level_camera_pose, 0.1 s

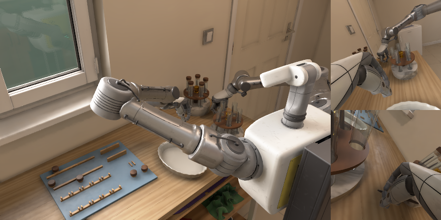R 287 919 1399, 0 100 0, -100 0 0, 0, tips 18 42 122, 20 60 123, 7 48 70, -11 45 62. L 94 775 1133, 37 93 -1, -48 18 -86, 0, tips 19 -45 122, 19 -58 123, 7 -48 73, -11 -45 65. Base. Camera 1799, 0 54 84, 100 1 0
R572730600500600500400500500000t500500500i500500500m500500500r500500500 L524694533537593499452518414000t500500500i500500500m500500500r500500500 B500500500

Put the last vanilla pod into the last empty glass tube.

R572729600500600499400500500000t501505498i501496498r500500501 Lt500498499i500501500r500500499
